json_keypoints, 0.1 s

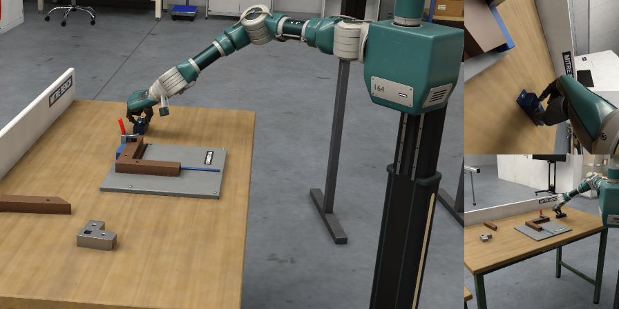R 370 -764 41, -32 -44 -84, 77 -64 5, 8, tips 15 30 124, 16 64 124, 6 43 74, -10 40 65, -21 39 59. Base. Camera 1593 1022 793, -63 -68 -37, -75 66 5
{"arm": {"points": [408.9, -710.5, 141.4, 359.4, -754.6, 40.3, 381.2, -772.8, 41.6], "thumb": [15.0, 30.2, 124.2], "index": [15.6, 63.9, 124.4], "middle": [6.3, 43.4, 73.6], "ring": [-9.8, 40.3, 65.3], "little": [-21.4, 38.9, 59.3]}, "base": [0.0, 0.0, 0.000]}

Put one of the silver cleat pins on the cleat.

{"arm": {"points": [408.8, -709.8, 141.9, 362.9, -756.6, 40.9, 378.3, -769.5, 41.9], "thumb": [16.1, 36.2, 122.3], "index": [16.5, 59.3, 123.7], "middle": [6.3, 43.4, 71.7], "ring": [-9.9, 40.2, 64.0], "little": [-21.3, 39.4, 57.9]}, "base": [-0.1, -0.1, 0.000]}
